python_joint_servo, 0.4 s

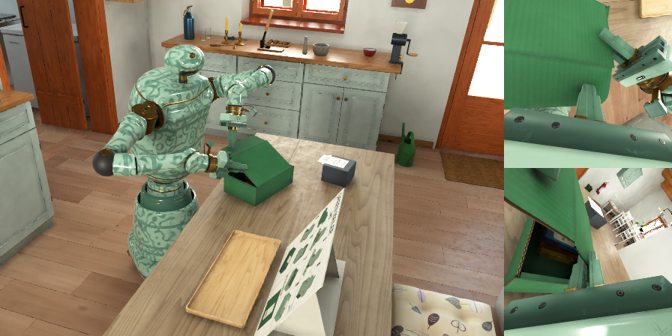R joints 81 75 -73 125 94 -18 -68, 554 -182 124, 59 75 -30, 52 -6 85, 6. L joints 128 6 -91 97 123 -79 103, 466 -124 175, 17 -38 -91, -24 -91 33, 0. Torso joints 186. Base. Camera 1263 -1426 893, -42 78 -47, 87 49 4
right.servo_j([1.413, 1.305, -1.280, 2.174, 1.635, -0.309, -1.193])
right.gripper.move(0.006)
left.servo_j([2.236, 0.097, -1.589, 1.693, 2.153, -1.371, 1.802])
left.gripper.move(0.000)
torso.move(0.186)
base.move(0.000, 0.000, 0.000)

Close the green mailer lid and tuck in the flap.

right.servo_j([1.414, 1.307, -1.278, 2.175, 1.654, -0.303, -1.198])
right.gripper.move(0.000)
left.servo_j([2.146, 0.076, -1.631, 1.634, 2.065, -1.333, 1.744])
